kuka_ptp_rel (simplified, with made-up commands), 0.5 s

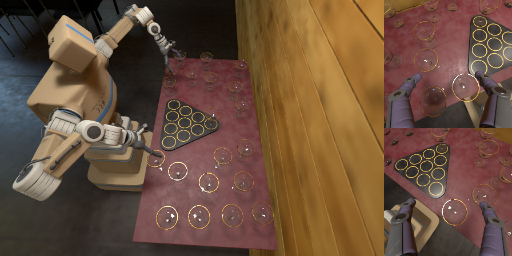R joints 148 62 -113 127 -63 17 -139, 415 -262 224, 43 35 -83, 55 -83 -6, 126, tips 0 -74 146, 0 74 147. L joints 123 58 -85 116 -84 5 -140, 467 305 211, 49 -18 -85, -35 -93 0, 109, tips 0 63 146, 0 -62 147. Torso joints 305. Base. Camera 617 -687 1009, -3 55 -84, 100 5 0

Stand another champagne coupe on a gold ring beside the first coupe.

R: PTP_REL {A1 -0.55, A2 2.00, A3 0.96, A4 1.77, A5 -4.42, A6 -2.34, A7 -0.12}
L: PTP_REL {A1 0.09, A2 -0.06, A3 0.02, A4 -0.09, A5 -0.07, A6 0.07, A7 -0.02}
L: GRIP(109.5)
